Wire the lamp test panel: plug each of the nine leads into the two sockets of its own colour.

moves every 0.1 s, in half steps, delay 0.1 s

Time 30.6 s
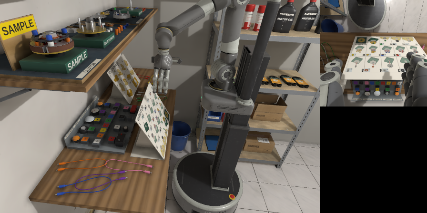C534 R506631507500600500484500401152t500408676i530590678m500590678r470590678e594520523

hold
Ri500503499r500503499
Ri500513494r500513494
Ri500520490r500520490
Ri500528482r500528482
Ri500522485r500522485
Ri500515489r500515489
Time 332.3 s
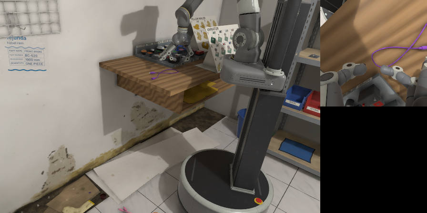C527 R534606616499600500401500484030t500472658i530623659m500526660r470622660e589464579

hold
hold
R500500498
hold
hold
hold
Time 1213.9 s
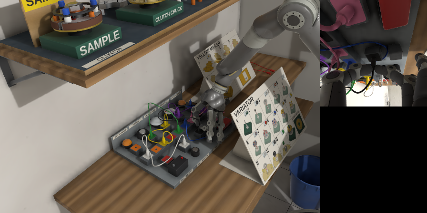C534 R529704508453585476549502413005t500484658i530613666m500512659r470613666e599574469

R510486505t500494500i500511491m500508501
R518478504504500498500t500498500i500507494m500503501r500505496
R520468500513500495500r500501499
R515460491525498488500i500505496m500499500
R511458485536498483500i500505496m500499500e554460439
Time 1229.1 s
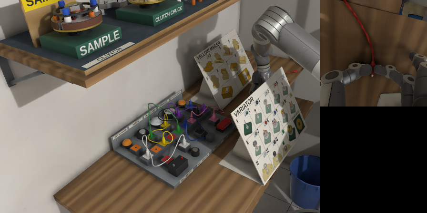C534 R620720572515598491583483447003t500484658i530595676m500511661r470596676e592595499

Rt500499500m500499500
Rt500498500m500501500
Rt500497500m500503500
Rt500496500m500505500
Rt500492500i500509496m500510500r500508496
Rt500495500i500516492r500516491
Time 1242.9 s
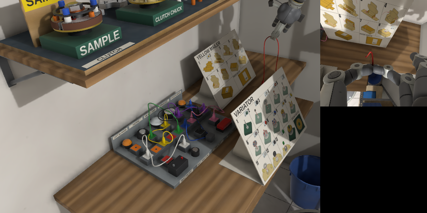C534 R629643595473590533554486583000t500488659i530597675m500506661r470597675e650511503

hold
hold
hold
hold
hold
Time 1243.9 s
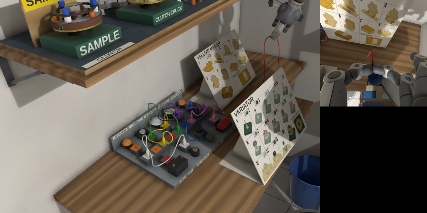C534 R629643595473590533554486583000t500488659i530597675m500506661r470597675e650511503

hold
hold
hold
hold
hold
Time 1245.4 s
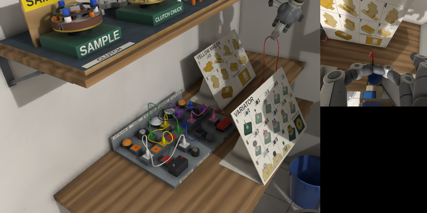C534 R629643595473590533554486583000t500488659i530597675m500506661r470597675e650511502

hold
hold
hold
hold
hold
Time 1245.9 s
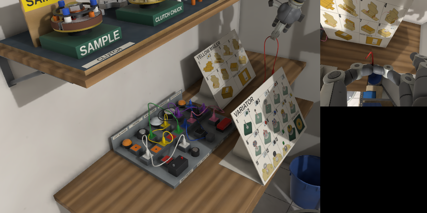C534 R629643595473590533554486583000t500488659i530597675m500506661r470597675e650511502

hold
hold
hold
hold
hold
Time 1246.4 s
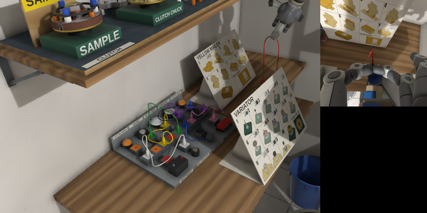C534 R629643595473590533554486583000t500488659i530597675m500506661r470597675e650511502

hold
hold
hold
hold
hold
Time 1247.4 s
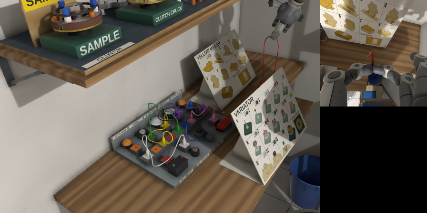C534 R629643595473590533554486583000t500488659i530597675m500506661r470597675e650511502

hold
hold
hold
hold
hold
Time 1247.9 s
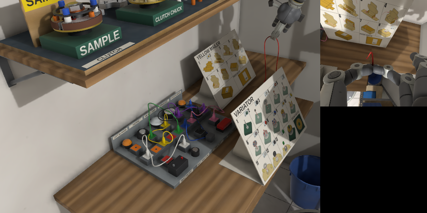C534 R629643595473590533554486583000t500488659i530597675m500506661r470597675e650511502

hold
hold
hold
hold
hold
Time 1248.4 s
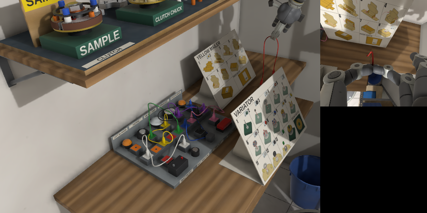C534 R629643595473590533554486583000t500488659i530597675m500506661r470597675e650511502

hold
hold
hold
hold
hold
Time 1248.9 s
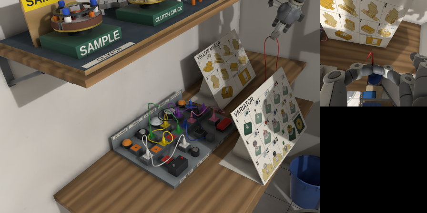C534 R629643595473590533554486583000t500488659i530597675m500506661r470597675e650511502

hold
hold
hold
hold
hold
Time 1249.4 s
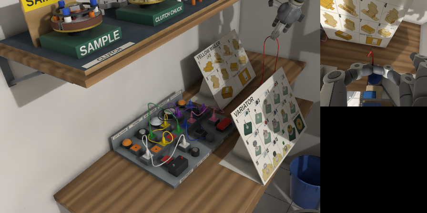C534 R629643595473590533554486583000t500488659i530597675m500506661r470597675e650511502

hold
hold
hold
hold
hold
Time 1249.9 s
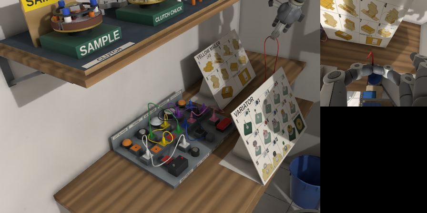C534 R629643595473590533554486583000t500488659i530597675m500506661r470597675e650511502

hold
hold
hold
hold
hold
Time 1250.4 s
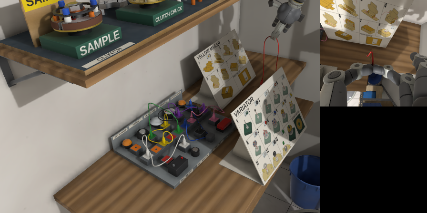C534 R629643595473590533554486583000t500488659i530597675m500506661r470597675e650511502

hold
hold
hold
hold
hold
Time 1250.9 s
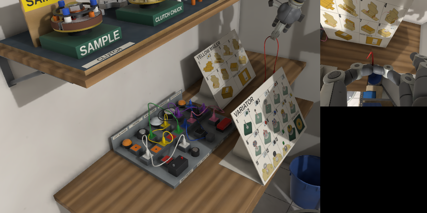C534 R629643595473590533554486583000t500488659i530597675m500506661r470597675e650511502

hold
hold
hold
hold
hold
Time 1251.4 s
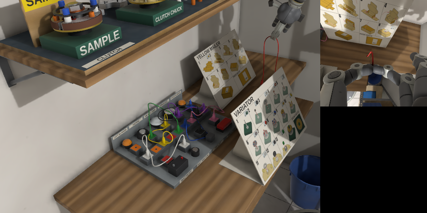C534 R629643595473590533554486583000t500488659i530597675m500506661r470597675e650511502

hold
hold
hold
hold
hold
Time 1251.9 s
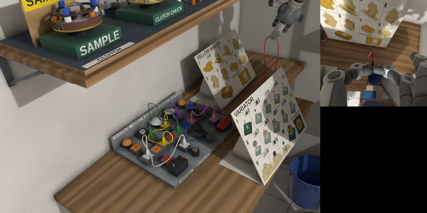C534 R629643595473590533554486583000t500488659i530597675m500506661r470597675e650511502

hold
R484498480505478492500
R466498457509454485500
R450498437514438479500t500504497m500492495
R441498426516428475500t500505497i500499500m500491495r500499500
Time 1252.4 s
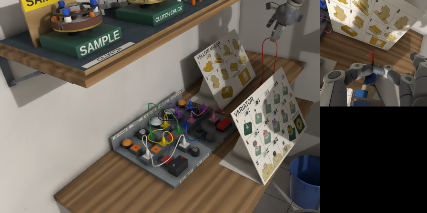C534 R624643589472591531532478592000t500488659i530597675m500506661r470597675e650509500

R437500422517422473500i500498501m500490494
R437500422515422473500t500507496m500489493
R437500422514428475500m500488492r500499501
R435500422512436479500t500508495m500487491
R435500424510452483500i500499500
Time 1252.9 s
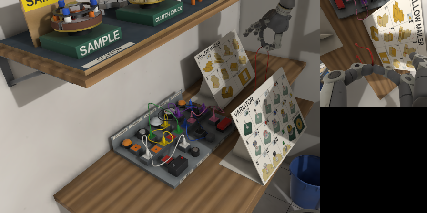C534 R607643567474593527458464583000t500488659i530595676m500506661r470596676e649504489

R435498424507466489500
R435500424505478494500t500507496m500488493r500499500
R435500424502486498500t500506496m500489493
R435500424502488500500t500504498i500500501m500493496
R433500425502490500500i500501500r500501499
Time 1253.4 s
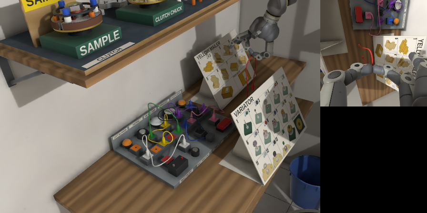C534 R589643545474593526435463566000t500488659i530594676m500506661r470594676e644502478

R433500423502492500500i500502499r500502499e483496470
R433500423504490500500r500503499e487498473
R435500424504490500500t500504497e482500474
R435500426502492500500e480500476
R437502428502492500500i500501500e478502480
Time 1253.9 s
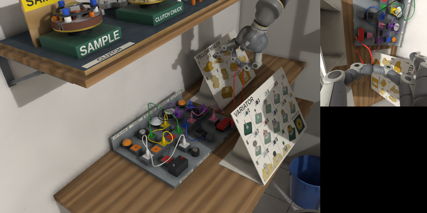C534 R571643524472592527429461559000t500487659i530596675m500506661r470597675e639501469

R440502430502492500500e476504478
R440500430502492502500e474504473
R437500426502490502500m500492495e471506471
R435500424502490500500m500493495e469508471
R435500424502490500500e469508471
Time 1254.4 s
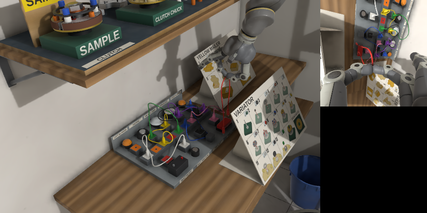C534 R551643501469591526424460551000t500487659i530597675m500506661r470597675e630502460

R437500424502490500500e470510473
R439500424502490502500e470510477
R437500422500488504500e472510479
R439500422498486504500
R439500422498486504500
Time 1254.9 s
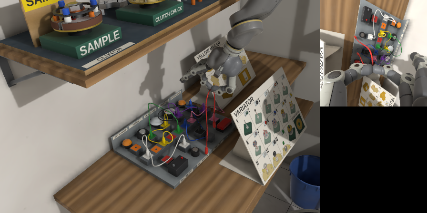C534 R536643481466591524420458543000t500487658i530597675m500506661r470597675e623504454

R441498422497486506500
R439498420497486506500
R439498420498488504500
R441500422496486504500
R441500422495484506500
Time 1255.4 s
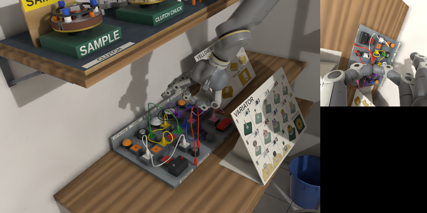C534 R517643456459590516416456532000t500487658i530597675m500506661r470597675e614509448

R443500420498482504500t500505497m500492495
R445500418500478502500t500504498i500499500m500493496r500499500
R445502418500472502500
R447504419498468502500t500505497m500492495
R449504419498466500500m500491495
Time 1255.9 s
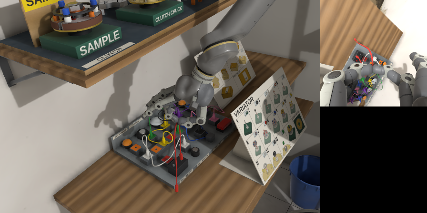C534 R502644433456589506411455513000t500487659i530596675m500506661r470596675e604515446

R450504417500466500500t500506496i500499501m500489493r500499501
R448506415500464500500t500507496m500488493
R448508415500464500500t500506496i500498501m500490493
R447508419498468502500t500507496m500488493
R447508419498472504500t500508495m500487492r500499500
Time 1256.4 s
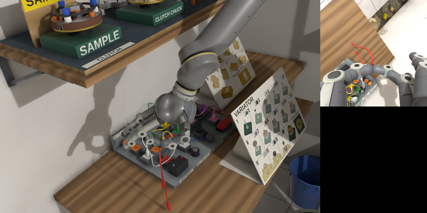C534 R488646409457590491412456483000t500487658i530595676m500506661r470595676e591526448

R447510419497476508500m500487491
R447514421497478512500
R452512431497484512500
R461510446495488510500
R477506468497492506500
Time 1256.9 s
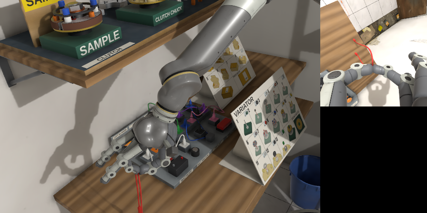C534 R475648389453587482419450469000t500487658i530594676m500506661r470594676e583537443

R491502491
R500498500t500507496m500489493
R502498502498500502500t500505497m500492495r500499500
Rt500504498i500501500m500493496r500501500
Ri500502499r500502499
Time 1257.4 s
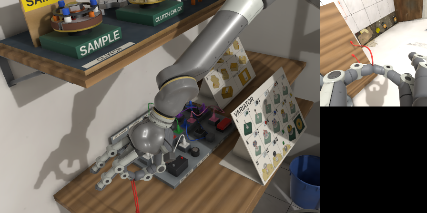C534 R473649387452585480421448468000t500487659i530594676m500506661r470594676e581540443

Ri500502499r500503499
Ri500502499
hold
hold
Rr500501500
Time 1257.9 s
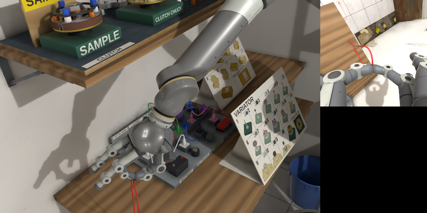C534 R473649387452585480421448468000t500487659i530597675m500506662r470597675e581540443

hold
hold
hold
hold
hold
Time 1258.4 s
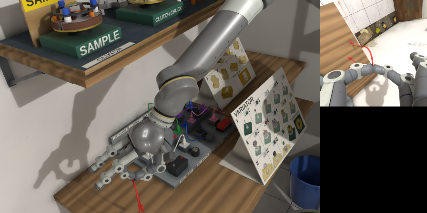C534 R473649387452585480421448468000t500487659i530597675m500506662r470598675e581540443

hold
hold
hold
hold
hold
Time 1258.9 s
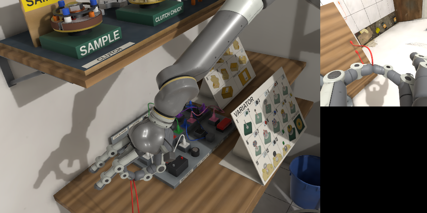C534 R473649387452585480421448468000t500487659i530597675m500506662r470598675e581540443

hold
hold
hold
hold
hold
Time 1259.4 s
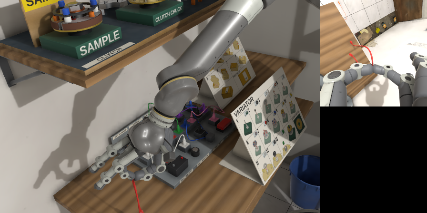C534 R473649387452585480421448468000t500487659i530597675m500506662r470598675e581540443

hold
hold
hold
hold
hold
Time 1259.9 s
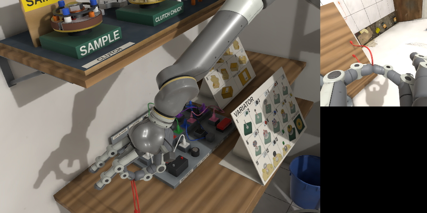C534 R473649387452585480421448468000t500487659i530597675m500506662r470598675e581540443

hold
hold
hold
hold
hold
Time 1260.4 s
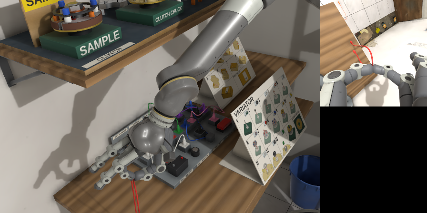C534 R473649387452585480421448468000t500487659i530597675m500506662r470598675e581540443

hold
hold
hold
hold
hold
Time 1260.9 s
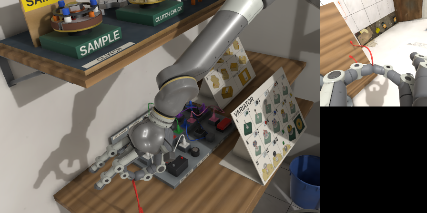C534 R473649387452585480421448468000t500487659i530597675m500506662r470598675e581540443

hold
hold
hold
hold
hold
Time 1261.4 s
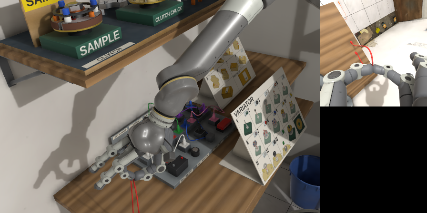C534 R473649387452585480421448468000t500487659i530597675m500506662r470598675e581540443

hold
hold
hold
hold
hold
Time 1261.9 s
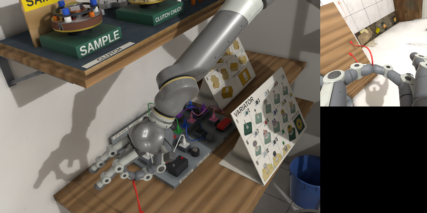C534 R473649387452585480421448468000t500487659i530597675m500506662r470598675e581540443

hold
hold
hold
hold
hold
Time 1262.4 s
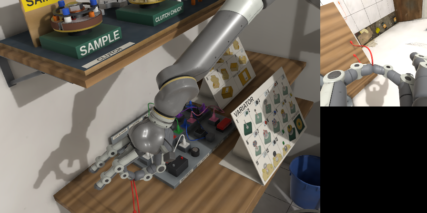C534 R473649387452585480421448468000t500487659i530597675m500506662r470598675e581540443

hold
hold
hold
hold
hold
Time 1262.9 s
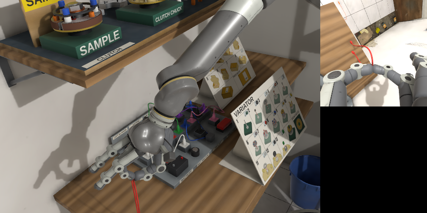C534 R473649387452585480421448468000t500487659i530597675m500506662r470598675e581540443

hold
hold
hold
hold
hold
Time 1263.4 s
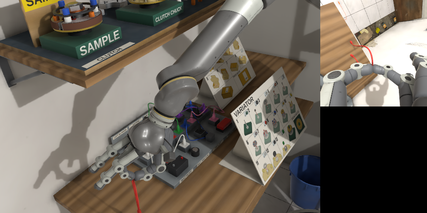C534 R473649387452585480421448468000t500487659i530597675m500506662r470598675e581540443

hold
hold
hold
hold
hold
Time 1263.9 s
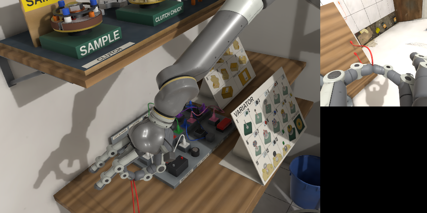C534 R473649387452585480421448468000t500487659i530597675m500506662r470598675e581540443

hold
hold
hold
hold
hold
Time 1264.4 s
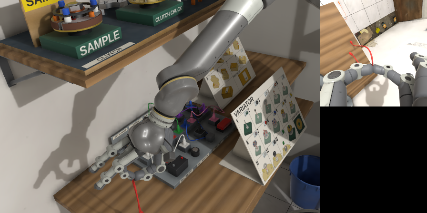C534 R473649387452585480421448468000t500487659i530597675m500506662r470598675e581540443

hold
hold
hold
hold
hold
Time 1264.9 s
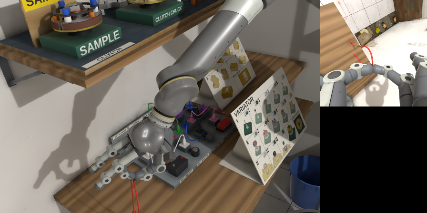C534 R473649387452585480421448468000t500487659i530597675m500506662r470598675e581540443

hold
hold
hold
hold
hold
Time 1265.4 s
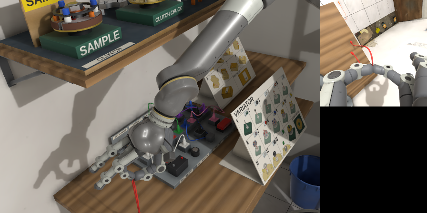C534 R473649387452585480421448468000t500487659i530597675m500506662r470598675e581540443

hold
hold
hold
hold
hold
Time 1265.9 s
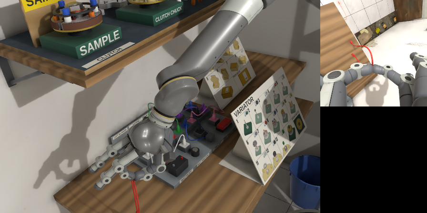C534 R473649387452585480421448468000t500487659i530597675m500506662r470598675e581540443

hold
hold
hold
hold
hold
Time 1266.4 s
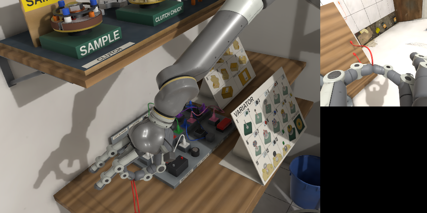C534 R473649387452585480421448468000t500487659i530597675m500506662r470598675e581540443

hold
hold
hold
hold
hold
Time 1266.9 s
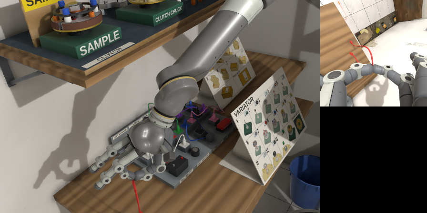C534 R473649387452585480421448468000t500487659i530597675m500506662r470598675e581540443

hold
hold
hold
hold
hold
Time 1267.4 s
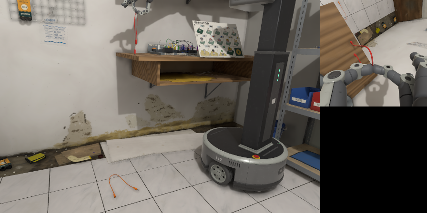C516 R458445650448585504415448507000t500487659i530597675m500506662r470598675e579336650

hold
hold
hold
hold
hold
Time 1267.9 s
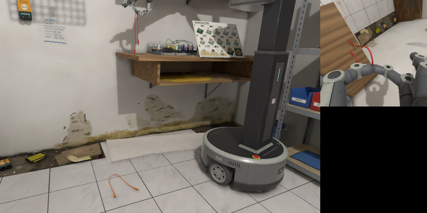C516 R458445650448585504415448507000t500487659i530597675m500506662r470598675e579336650

hold
hold
hold
hold
hold
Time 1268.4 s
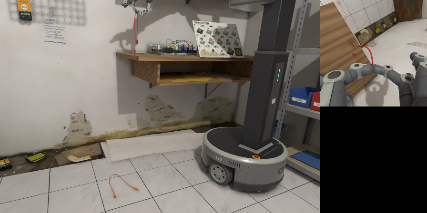C516 R458445650448585504415448507000t500487659i530597675m500506662r470598675e579336650

hold
hold
R509514501496500495500
R519532503492498490500
R528546506491498488500
